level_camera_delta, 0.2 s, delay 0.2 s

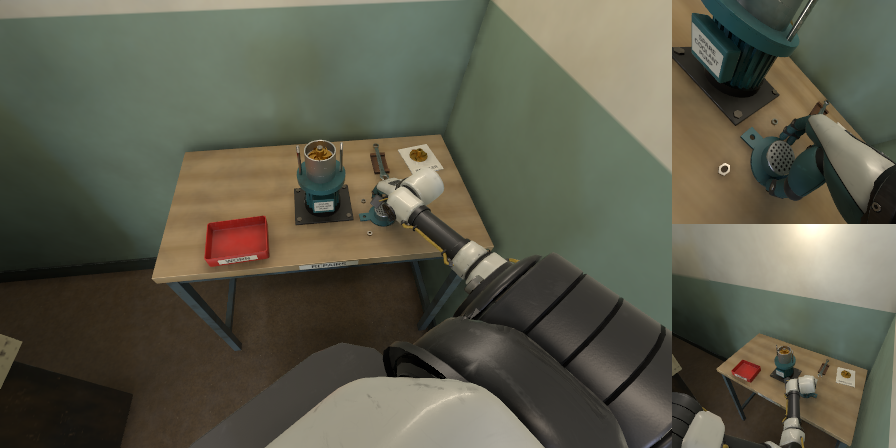R 139 704 563, 0 100 0, -36 0 93, 63, tips 15 8 125, 24 86 126, 7 85 125, -10 42 57, -22 42 52. Base. Head -36 54. Camera 732, 0 81 59, 100 0 0

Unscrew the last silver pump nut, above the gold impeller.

R500463500500500500506t500496500i500503500m500504500r500497507l501498506 B500500500
